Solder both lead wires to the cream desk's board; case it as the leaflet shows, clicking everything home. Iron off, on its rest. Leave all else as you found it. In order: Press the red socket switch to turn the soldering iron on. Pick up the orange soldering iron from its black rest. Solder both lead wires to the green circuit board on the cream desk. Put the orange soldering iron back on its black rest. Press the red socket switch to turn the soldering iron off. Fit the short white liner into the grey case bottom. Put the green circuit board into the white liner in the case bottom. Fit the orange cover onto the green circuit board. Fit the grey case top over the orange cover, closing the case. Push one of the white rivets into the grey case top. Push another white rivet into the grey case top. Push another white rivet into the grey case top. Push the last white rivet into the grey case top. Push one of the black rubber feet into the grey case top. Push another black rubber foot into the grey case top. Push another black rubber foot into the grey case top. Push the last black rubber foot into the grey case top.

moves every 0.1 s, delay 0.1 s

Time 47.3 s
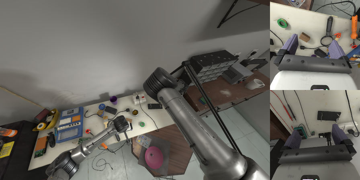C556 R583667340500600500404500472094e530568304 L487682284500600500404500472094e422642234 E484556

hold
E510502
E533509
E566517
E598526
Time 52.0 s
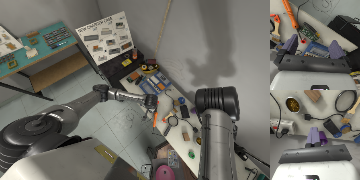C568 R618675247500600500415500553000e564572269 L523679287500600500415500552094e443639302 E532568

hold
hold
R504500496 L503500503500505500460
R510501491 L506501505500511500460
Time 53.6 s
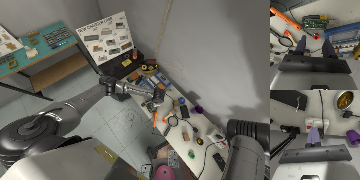C568 R661681213504600504418501557000e599588245 L536681297500600500480500598050e455628310 E532568

R526520507510512491500e507521483 L510501508500518500500
R522520511510512491500e500523488 L510501508500518500500
R518520514510512491500e497525491 L510501509500518500500
R517519514509511491500e496522491 L510501508500518500500
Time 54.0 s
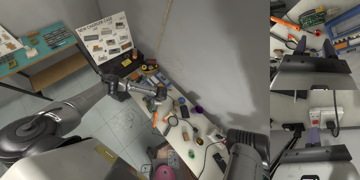C568 R672689216518597516429501570000e603596236 L541681301500600500507500600050e460625311 E532568

R514516512507509492500e497518492 L510502508500518500500
R510511509506507495500e497513494 L510501508500518500500
L510501508500518500500
R501502502501501499500 L511501508500519499500
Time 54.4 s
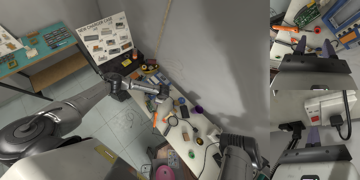C568 R678696220528593523438500578000e602605232 L545682304500600500535500594050e465621312 E532568

L511501508500518500500
L510501508500518500500
L510501508500518500500
L510501508500518500500
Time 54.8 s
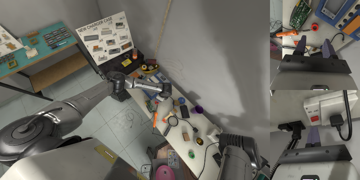C568 R678696220529593523438500578000e602605232 L550683308500600500559500580050e469618312 E532568

L511501508500518500500
L511501508500519499500
L510501508500519499500
L509501508500518500500
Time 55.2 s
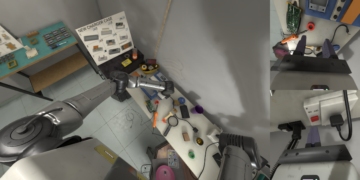C568 R678696220529593523438500578000e602605232 L554683311500600500580500560050e475616311 E532568

L509501507500515500500
L508501506501513500500
L504500503501508500500
L501500501
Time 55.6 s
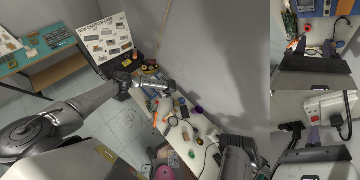C568 R678696220529593523438500578000e602605232 L558684314500600500591500542050e479614309 E532568

hold
hold
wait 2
Re496505501
Re489516502
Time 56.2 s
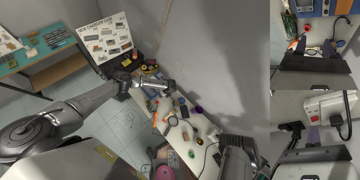C568 R678696220529593523438500578000e602605232 L558684314500600500591500541050e480614309 E532568

Re484524501
Re483526499
R500500500e483526496
Re484526493
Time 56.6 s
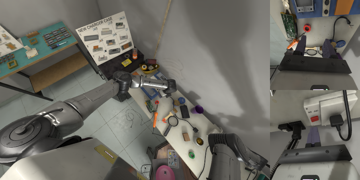C568 R678696220529593523438500579000e596614232 L558684314500600500591500541050e480614309 E532568

Re485525490
Re486525488
Re487524486
Re488523483
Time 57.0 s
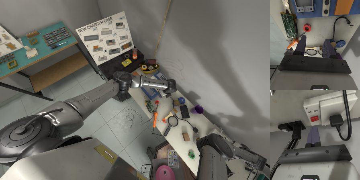C568 R678696220529593523438500578000e590625228 L558684314500600500591500541050e480614309 E532568

Re489522481
Re491520479
Re492518477
Re494517475
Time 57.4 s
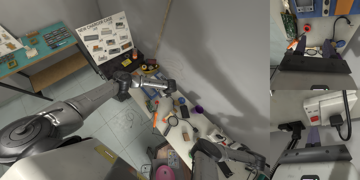C568 R678695220529593523438500578000e585634220 L558683314500600500591500541050e480614309 E532568

Re495516474
Re496514473
Re498510473
hold
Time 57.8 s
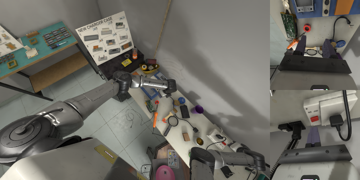C568 R678695220529593523438500579000e584641209 L558683314500600500591500541050e480614309 E532568

hold
hold
hold
hold
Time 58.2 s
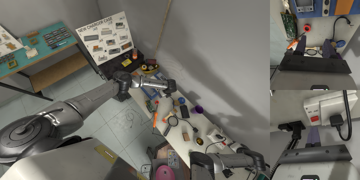C568 R678696220529593523438500578000e583642205 L558684314500600500591500541050e480614309 E532568

R502503500
R504508500
R508514500
R511518500
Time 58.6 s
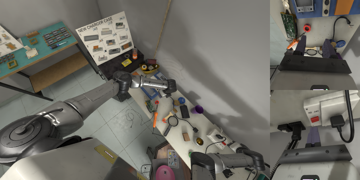C568 R679697221529593523438500578000e585642205 L558684314500600500591500541050e480614309 E532568

R510517500
R506513500
R502509500
R500507500
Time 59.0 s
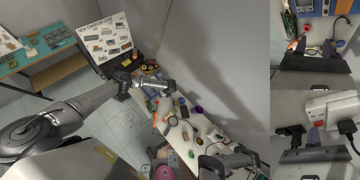C568 R682705220529593523438500578000e591638202 L558684314500600500591500541050e480614309 E532568

hold
hold
hold
R498495500
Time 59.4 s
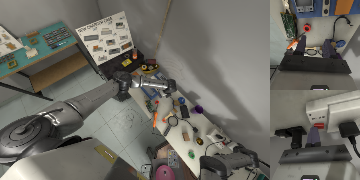C568 R683706220529593523438500578000e592637202 L558684314500600500591500541050e480614309 E532568

R496487499
R493474498
R491466497
R494477497e488511492
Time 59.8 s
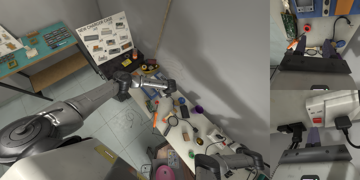C568 R681698220529593523438500578000e588640203 L558684314500600500591500541050e480614309 E532568

R498492499e497508478
R500499499500500500500e502505472
Re504502471
Re505500471
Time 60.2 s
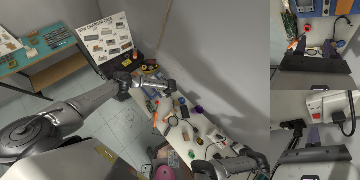C568 R680693219530593523438500579000e585643196 L558683314500600500591500541050e480614309 E532568

Re506498472
Re507497473
Re508495473
R492496501500500500540e501499474
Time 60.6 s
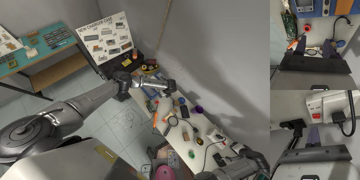C568 R679694219529593523438500579000e588643184 L558684314500600500591500541050e480614309 E532568

R476486505500500500540
R461483511501499500540
R452490515501500500540
R449496517500500500540
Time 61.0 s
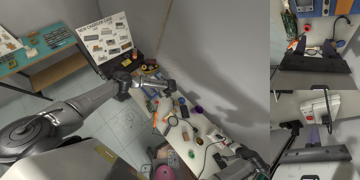C568 R667688222530593523438500578003e583646175 L558684314500600500591500541050e480614309 E532568

R448498518500500500535
R448497518
R448498519
R449498519500499501500
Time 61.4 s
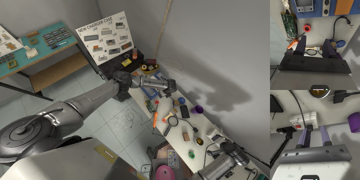C568 R645687230530592523438500579039e567654172 L558684314500600500591500541050e480614309 E532568

R449499518
R449500517499498501500
R448502518498497501500
R448504518498495501500
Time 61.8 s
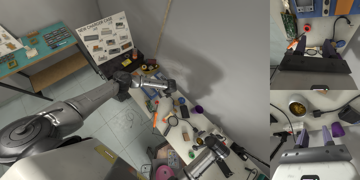C568 R622686238529593523436501577042e552659172 L558684314500600500591500541050e480614309 E532568

R449505517498494502500e469504503
R451506515497493502500
R454507515497492502500
R456509514497491503500
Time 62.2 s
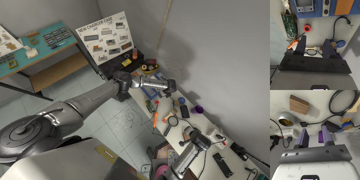C568 R600689245525594522429502571042e539660173 L558684314500600500591500541050e480614309 E532568

R457510514496491503500
R458511513496490503500
R457512513496489503500
R458512512495488503500
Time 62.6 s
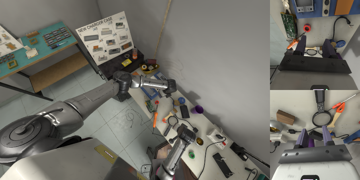C568 R581693250518597519420503559042e531660173 L558684314500600500591500541050e480614309 E532568

R458513512495487504500
R458515512495487504500
R457515512495486504500
R458514512494486504500
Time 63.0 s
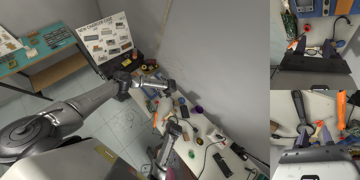C568 R562699256509599514409502542042e526660174 L558684314500600500591500541050e480614309 E532568

R460514511495487504500
R465512510496489503500
R475509507497492502500
R486505504498495502500
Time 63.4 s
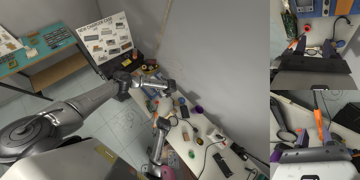C568 R546705260503600508403501525042e522660177 L558684314500600500591500541050e480614309 E532568

R495501502499498501500
hold
hold
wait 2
R500506499
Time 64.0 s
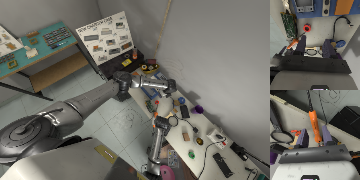C568 R543706261501600507402500522042e522660179 L558684314500600500591500541050e480614309 E532568

R499512497
R498517496
R499520496
R499517498
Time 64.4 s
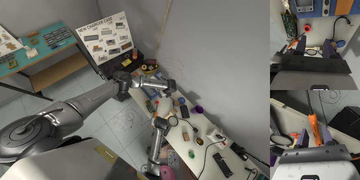C568 R543710260501600507402500522042e522660178 L558684314500600500591500541050e480614309 E532568

R500511499
R500505500
R500502500
hold
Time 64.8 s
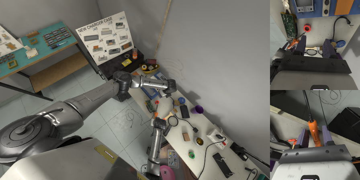C568 R543716259501600507403500522042e522660177 L558684314500600500591500541050e480614309 E532568

R500500500500499500460
R500500500500499500460
R500500500500500500460
R500500500500500500464
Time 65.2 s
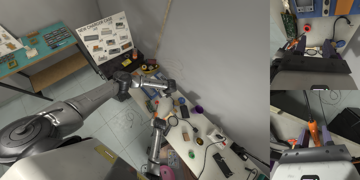C568 R543716259501600507402500521037e522660177 L558684314500600500591500541050e480614309 E532568

hold
hold
hold
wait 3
R500494500
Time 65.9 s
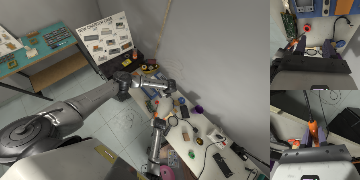C568 R543716259501600507402500521020e522660177 L558684314500600500591500541050e480614309 E532568

R500487500
R502476500500499500500
R504468499499497499500
R510467497497492499500
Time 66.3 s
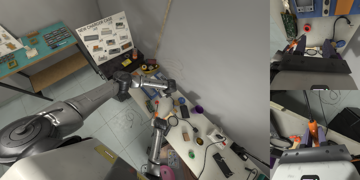C568 R543710259501600507402500521020e522660177 L558684314500600500591500541050e480614309 E532568

R517471496495488499500
R521478496494485498500
R521485495493484498500
R521490494493485498500
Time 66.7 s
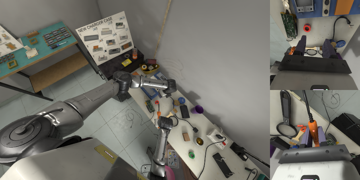C568 R549698258503600501400503504020e530661178 L558684314500600500591500541050e480614309 E532568

R521492495494485498500
R521493495494484498500 L499504498500502500500
R522494495493484498500 L498509497500505500500
R522494494493484498500 L495517494500508500500
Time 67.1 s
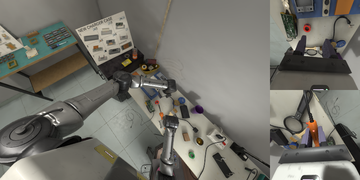C568 R558694255507599492402506480020e542660179 L558684314500600500592500540050e479614309 E532568

R521494495494485498500 L494524491500512500500
R521494495494485498500 L493528489500514500500
R521494495494484498500 L493529488500515500500e500509492
R522493495494484498500 L493528490500514500500
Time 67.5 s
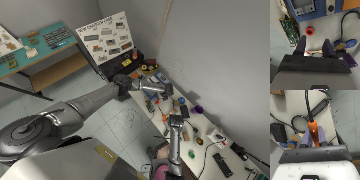C568 R568691253513598485410505457020e554659180 L555694311500600500597500524050e479619306 E532568

R522493495494485498500e522494500 L493526491500513500500
R522494495494485498500e521493500 L495520493500510500500
R520494495494485498500 L497512495500506500500
R518494497495487498500 L499505498500503500500
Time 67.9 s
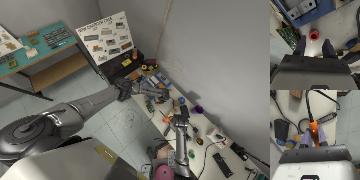C568 R577689251520596480423503436020e564656179 L552705307500600500600500505050e479622302 E532568

R514496498496490499500
R507498499497494500500
R502499499499498500500
hold
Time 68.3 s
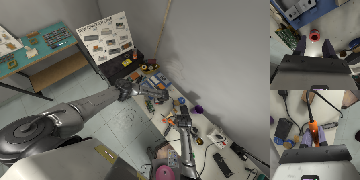C568 R583687250525594477434500425020e571653179 L552706306500600500600500502050e479623302 E532568

hold
hold
hold
L499506500500499500500
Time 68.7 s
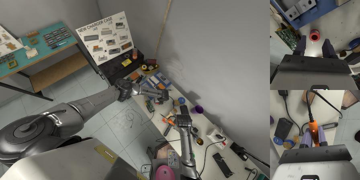C568 R583687250525594477434500425020e571653179 L552706306500600500600500503050e479623302 E532568

L499513500
L499518500500499499500
L500519500500499499500
L500516500500499500500
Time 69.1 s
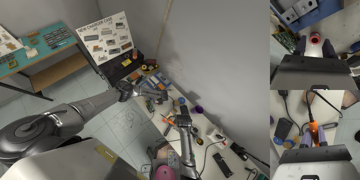C568 R583687250525594477434500425020e571653179 L552711306500600500600500504050e481625299 E532568

L500513500
L500508500
hold
hold
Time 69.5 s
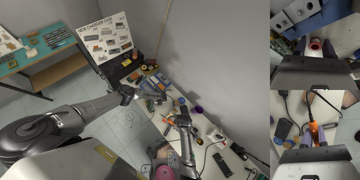C568 R583687250525594477434500425020e571653179 L552717306500600500600500505050e483627294 E532568

L500499501500500500460
L500500500500500500460
L500500500500500500460
L500500500500500500460
